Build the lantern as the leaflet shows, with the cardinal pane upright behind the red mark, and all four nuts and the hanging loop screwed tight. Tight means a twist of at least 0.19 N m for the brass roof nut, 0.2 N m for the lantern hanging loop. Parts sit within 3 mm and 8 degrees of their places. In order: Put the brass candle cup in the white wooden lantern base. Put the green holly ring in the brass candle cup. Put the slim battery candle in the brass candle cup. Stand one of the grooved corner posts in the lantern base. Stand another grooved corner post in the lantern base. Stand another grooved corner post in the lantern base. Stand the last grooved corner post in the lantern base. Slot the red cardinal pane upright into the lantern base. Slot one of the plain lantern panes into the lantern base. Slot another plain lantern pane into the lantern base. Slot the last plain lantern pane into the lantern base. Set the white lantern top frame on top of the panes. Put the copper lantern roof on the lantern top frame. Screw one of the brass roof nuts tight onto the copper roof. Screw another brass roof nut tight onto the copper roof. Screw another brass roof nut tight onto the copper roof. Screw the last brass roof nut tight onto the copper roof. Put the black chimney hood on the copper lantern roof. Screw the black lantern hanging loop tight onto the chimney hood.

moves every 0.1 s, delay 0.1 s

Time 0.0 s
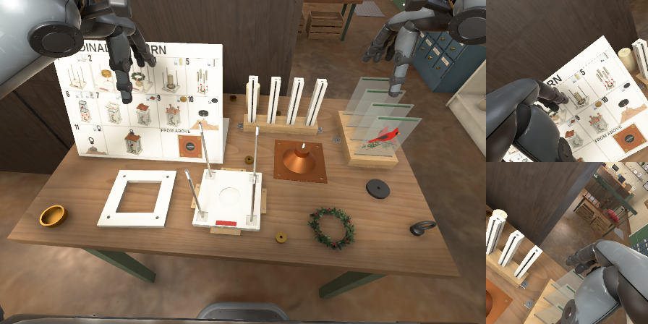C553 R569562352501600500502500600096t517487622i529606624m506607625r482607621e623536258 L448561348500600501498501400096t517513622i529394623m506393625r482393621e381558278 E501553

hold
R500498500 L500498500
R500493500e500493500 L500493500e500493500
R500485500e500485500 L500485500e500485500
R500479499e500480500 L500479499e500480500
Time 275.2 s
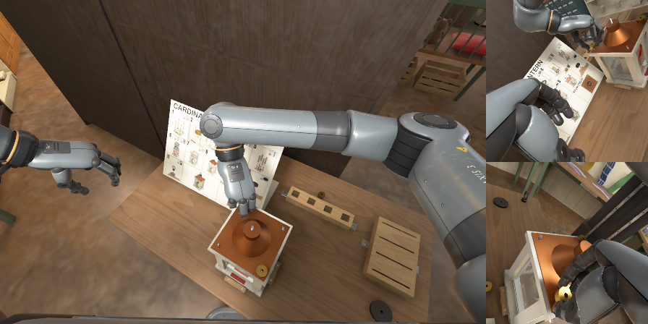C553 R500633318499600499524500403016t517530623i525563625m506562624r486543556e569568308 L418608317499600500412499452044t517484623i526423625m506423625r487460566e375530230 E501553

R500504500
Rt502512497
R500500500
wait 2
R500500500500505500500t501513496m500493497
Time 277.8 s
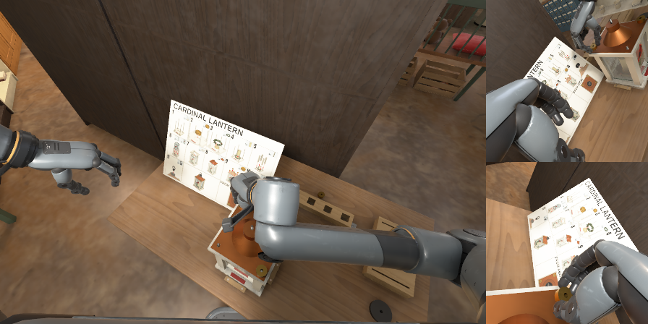C553 R500634318499600499491500600016t517529623i525563625m506561624r486543556e589605273 L418608317499600500412499452044t517484623i526423625m506423625r487460566e375530230 E501553

R500501500500538498500
R500501500500523498500
R500501500500509498500
hold
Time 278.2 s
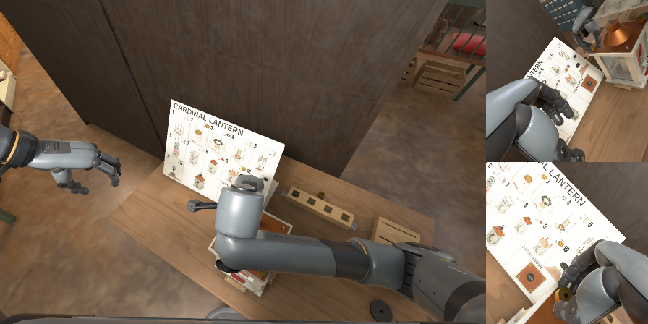C553 R500635318500600500527500596016t516529623i525562625m506561624r486543556e577612271 L418608317499600500412499452044t517484623i526423625m506423625r487460566e375530230 E501553

hold
R499500500499498499500t502513497m500494498
R499499500499493500500t501505499i500498499m500498499e507495505
R499496500500480500500t500499500i500501500m500501500
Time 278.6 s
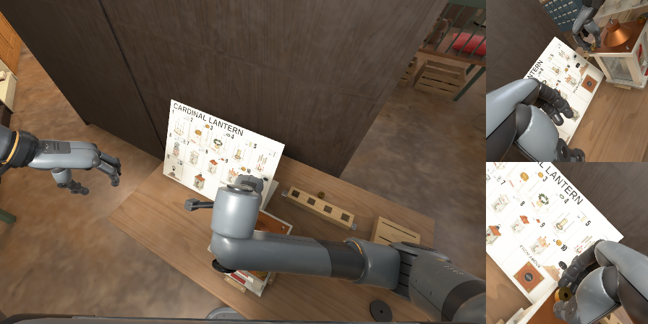C553 R500634318501600500525500597016t516529623i525563625m506561624r486543556e578611272 L418608317499600500412499452044t517484623i526423625m506423625r487460566e375531230 E501553

R500494500500466500500t500499500
R500493500500457500500t500498500i500502500m500502500
R500496499500451500500t500498500i500503500m500502500e546464503
R501498499500449501500t500496500i501506500m500505500r500500501e544458504
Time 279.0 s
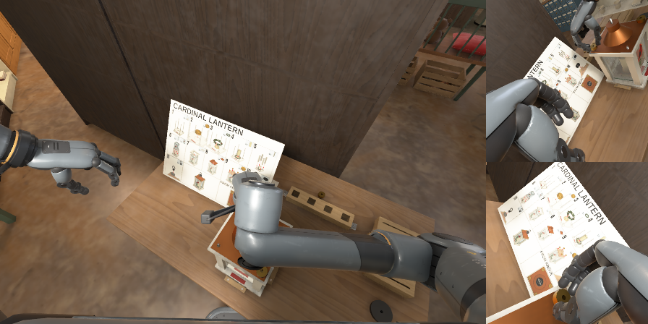C553 R499632318502600500464501593021t517527624i525565625m506564624r486543556e595600274 L418608317499600500412500452044t517484623i526423625m506423625r487460566e375530230 E501553

R501499500499449501500m500506500r500499505
R501500500499449501500r500497506
R501499500500449501500r500498507
R501499501500450501500r500499505
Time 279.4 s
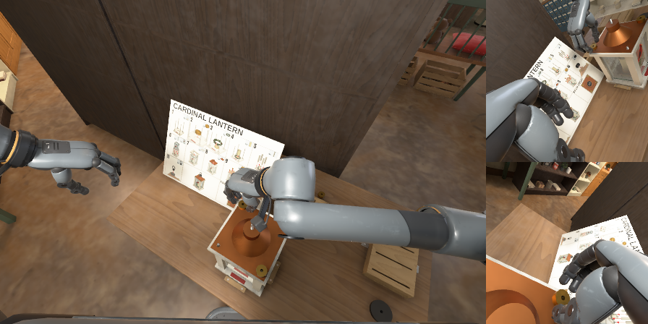C553 R499632317501600501409501542029t516524624i526570625m506569624r487540562e606581280 L418608317499600500412499452044t517484623i526423625m506423625r487460566e375530230 E501553

R501500501499451500500r500500504
R501500501499451500500r500500503
R500499501499449500500
R500498500499448500500
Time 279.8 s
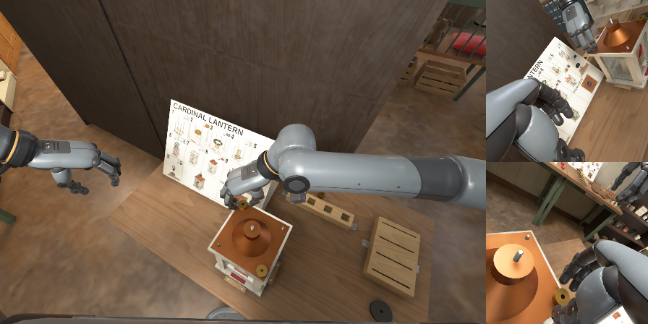C553 R500632318501600501402501479030t516523624i526570625m506570624r487540566e601568292 L418608317499600500412499452044t517484623i526423625m506423625r487460566e375530230 E501553

R500498500499448500500
R500499499498448500500
R500499499499448499500
R500500500500449499500
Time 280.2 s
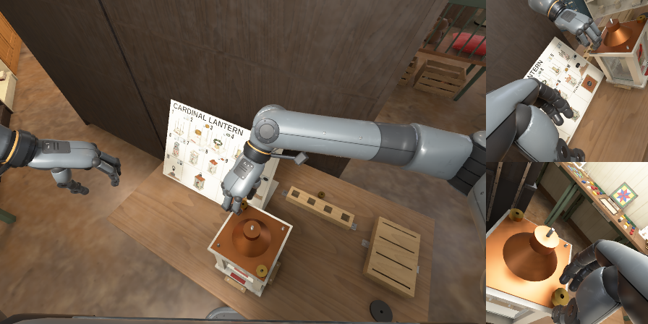C553 R500631318499600501453500412030t516523624i526570625m506570624r487540567e585569302 L418608317499600500412499452044t517484623i526423625m506423625r487460566e375530230 E501553

R500500500499449499500
R500500500499455499500
R500499500500463499500e471493510
R500499500500478499500
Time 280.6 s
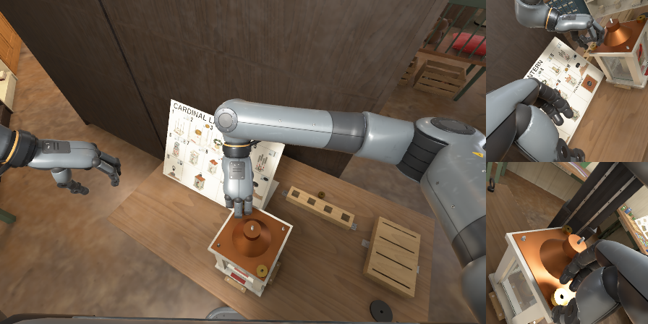C553 R500631318499600500511500401030t516523624i526570625m506570624r487540567e571568308 L418608317499600500412499452044t517484623i526423625m506423625r487460566e375530230 E501553

R501500499500492499500
hold
R501500500
hold
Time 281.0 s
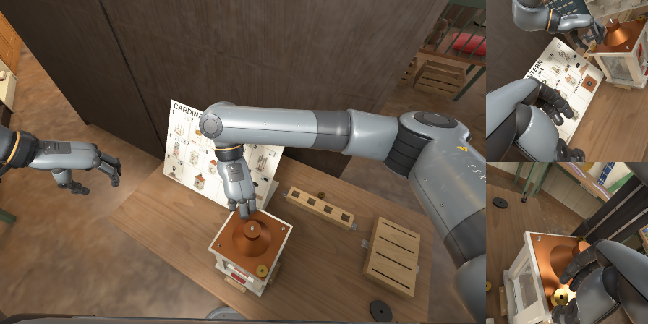C553 R500632318499600500524500403030t516523624i526570625m506570624r487540567e569568309 L418609317499600500412499452044t517484623i526423625m506423625r487460566e375530230 E501553

hold
R500504500t500505500i500495500m500496500
R501508500
R501507500t500505500m500496500
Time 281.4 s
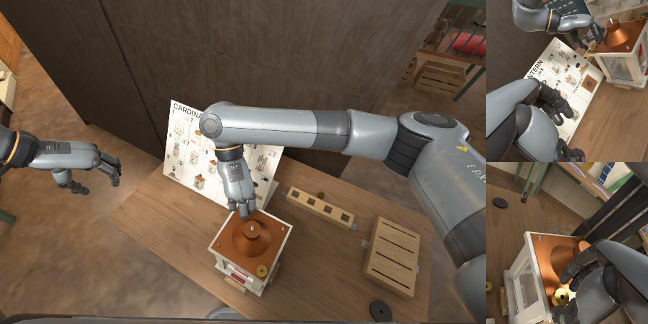C553 R500633318500600500524500403026t516525624i525568625m506568624r487540567e569569308 L418609317499600500412499452044t517484623i526423625m506423625r487460566e375530230 E501553

R500503500500501500500t500504500i500495500m500496500
R500501500500503500500t500504500i500495500m500496500
R500500500500505500500t500499500m500496500
R500500500500510500500t501503499i500499499m500499499
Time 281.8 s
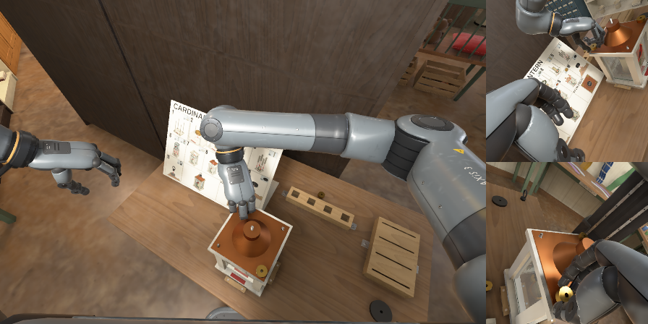C553 R500634318500600500521500402018t516529624i525563625m506564625r487540567e569569308 L418608317499600500412499452044t517484623i526423625m506423625r487460566e375530230 E501553

R500500500500519500500t501509497i500497498m500497498r500500498
R500501500500534500500t502516495i500494498m500494497r500500497
R500501500500546500500t502516495e536503487
R500500499500552500500t502514496i499493498m500493498r500500497
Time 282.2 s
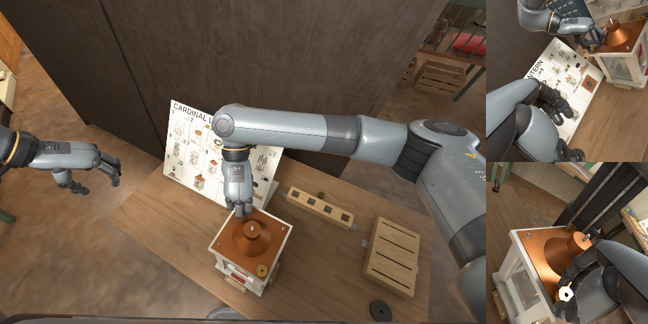C553 R500634318500600500482500402016t517531623i525563624m506564624r487540564e579571304 L418609317499600500412500452044t517484623i526423625m506423625r487460566e375531230 E501553

R500500499500553500500i499492498r500500497
R499500499501553501500
R499501500501553501500r500500497e539496474
R499501500500552500500
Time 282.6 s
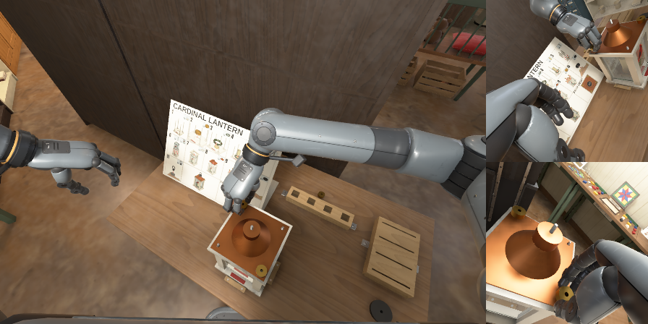C553 R500634318501600500412501452016t517531623i525562624m506563624r487540561e597570294 L418608317499600500412499452044t517484623i526423625m506423625r487460566e375530230 E501553

R499501501500550500500
R499501501500549500500t501514496r500501498
R499501501500548501500e514526472
R498501501501550501500
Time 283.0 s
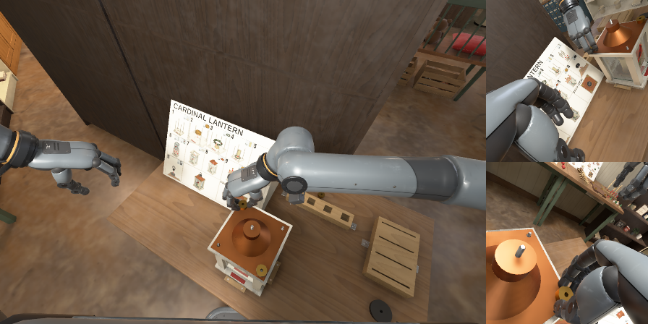C553 R500634318501600499401501515016t517530623i525562624m506563624r487541559e606575284 L418608317499600500412500452044t517484623i526423625m506423625r487460566e375530230 E501553

R499501501501552500500m500495498r500501498
R499501502501554500500
R499502502501554499500
R499502502500554499500
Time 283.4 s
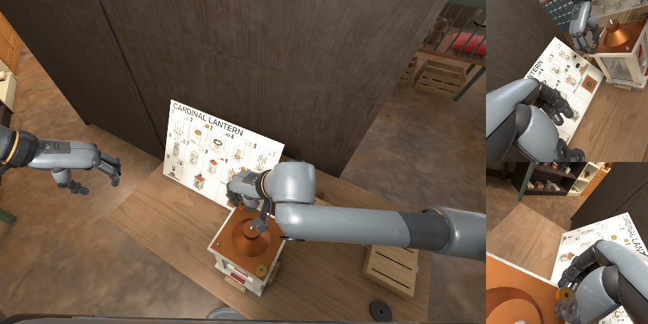C553 R500635318500600499440500580016t516530623i525562624m506563624r487542557e599595274 L418608317499600500412499452044t517484623i526423625m506423625r487460566e375530230 E501553

R499502503500554499500e451541497
R500501502500549499500
R500501502500541498500
R500502502500527498500
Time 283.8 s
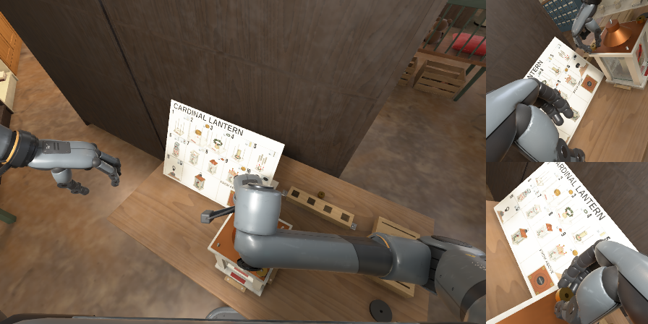C553 R500635318499600500511500599016t515530623i525561624m506563624r487542557e580610272 L418608317499600500412499452044t517484623i526423625m506423625r487460566e375530230 E501553

R500501501500512498500
Rt504515496i500495498r500501500
hold
hold
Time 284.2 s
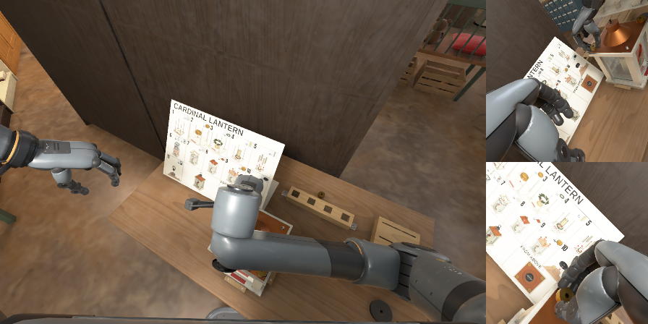C553 R500635318500600500528500596016t515530623i525561624m506563624r486542556e576612272 L418608317499600500412499452044t517484623i526423625m506423625r487460566e375530230 E501553

R500501501500498499500t502507498i500498499m500498499
R501500501500496499500t499500500i500500501m500501500r500499500
R501497501499486500500t499499500i500501500e516490505
R500494501499472500500t499498500i500501500m500502500
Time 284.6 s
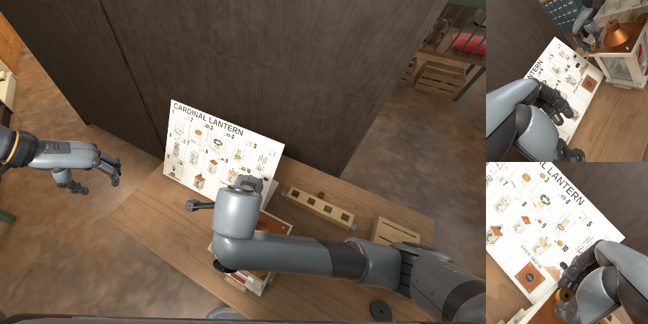C553 R500635318500600500523500597018t515529623i525562625m506564624r486542557e580610273 L418608317499600500412500452044t517484623i526423625m506423625r487460566e375530230 E501553

R501494500500460499500i500502500m500502500
R502496499500452499500t500498499i500504500m500504500
R502498499500449500500t501496500i501507500m500504500r500499504e545461504
R501499499499448501500t501497500m500504500r500498506
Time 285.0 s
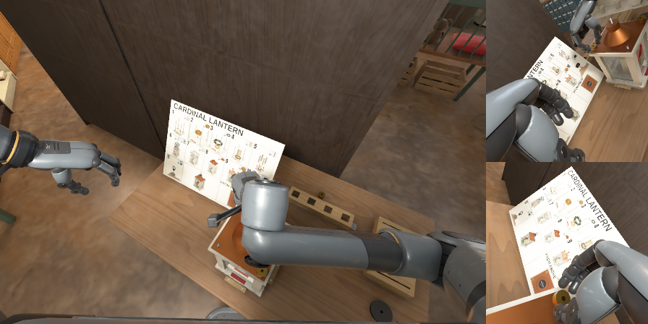C553 R500633318501600500462500593023t515526623i525565624m506567624r487542557e597597274 L418608317499600500412499452044t517484623i526423625m506423625r487460566e375531230 E501553

R500499500499448500500t502498500r500498506
R500499500500449500500t501500500r500499506
R501500500499450501500
R501500501499450501500r500501503
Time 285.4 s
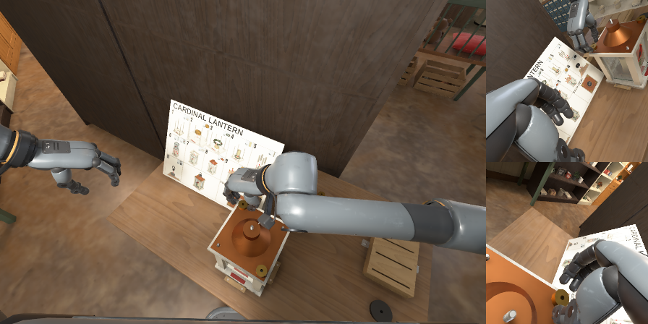C553 R500632317502600501409501541030t516523623i526570624m506570624r487540564e606578281 L418608317499600500412499452044t517484623i526423625m506423625r487460566e375530230 E501553

R501499502499450500500
R501499501499449500500r500500501
R500498500499448501500r500500501
R499498499499448501500
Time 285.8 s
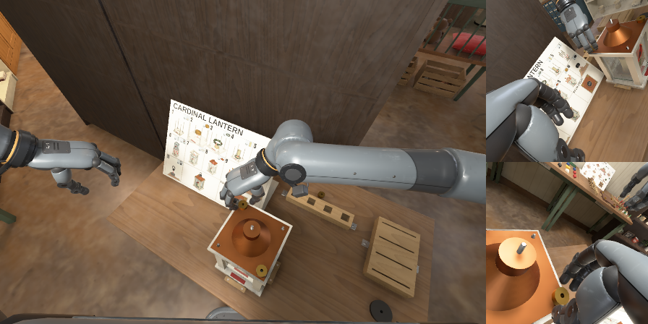C553 R500632318501600501405501468030t516524623i526570624m506570624r487540566e599568293 L418608317499600500412499452044t517484623i526423625m506423625r487460566e375530230 E501553

R499499499499448500500
R499499499499448499500
R500499499499448499500
R500499500499447500500
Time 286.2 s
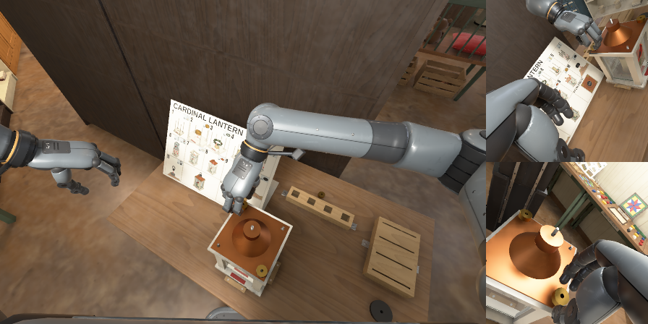C553 R500632318500600501454501411030t516524623i526570624m506570624r487540567e583570303 L418608317499600500412499452044t517484623i526423625m506423625r487460566e375530230 E501553

R500499500500451500500e461494516
R500500499500459499500
R500499499500472499500
R500499500500487499500
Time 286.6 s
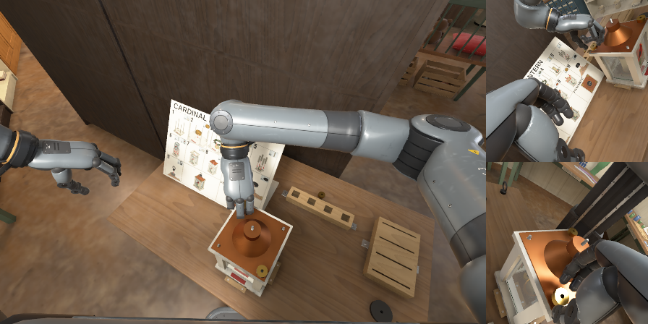C553 R500632318499600500518500402030t516524623i526570624m506570624r487540567e570568308 L418608317499600500412499452044t517484623i526423625m506423625r487460566e375530230 E501553

hold
hold
hold
hold
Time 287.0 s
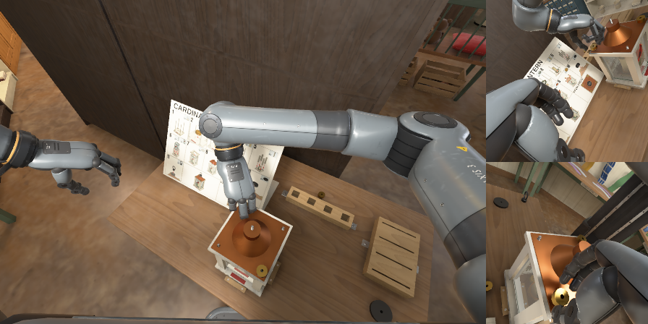C553 R500632318500600500524500403030t516524623i526570624m506570624r487540567e569568309 L418608317499600500412499452044t517484623i526423625m506423625r487460566e375530230 E501553

R500504499499500500500t500502500i500499500m500498500
R501508498t500504500i500496500m500496500
R501507499
R501504500500501500500t500504500i500496500m500496500
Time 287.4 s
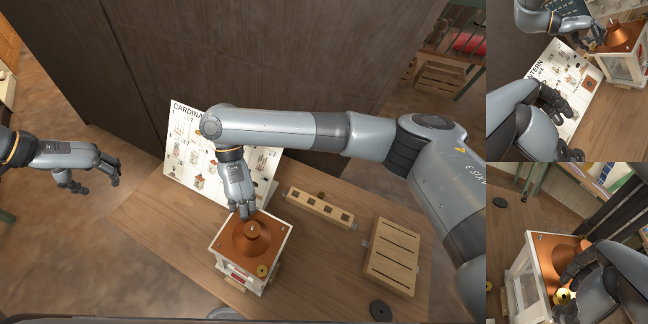C553 R500634318500600499524499403024t517526623i525567624m506567624r487540567e569569308 L418608317499600500412499452044t517484623i526423625m506423625r487460566e375530230 E501553

R500501500500503500500t500503500i500496500m500496500
R500500499500505500500t500498500i500496500m500496500
R500500499500510500500i500496500m500496500
R500500499500518501500i500501500m500496500
